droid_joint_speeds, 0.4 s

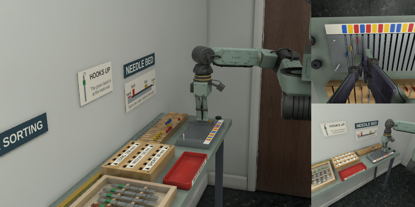R joints 84 100 -75 124 -73 96 -137, 581 -133 55, 0 0 -100, 2 100 0, 1. Torso joints 578. Base. Camera 220 1232 523, 37 -89 -28, -93 -37 -3

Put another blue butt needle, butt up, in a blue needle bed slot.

[0.00, -0.03, -0.04, 0.02, -0.05, -0.03, 0.01, 1.00, 0.000, 0.000, 0.000, 0.000]
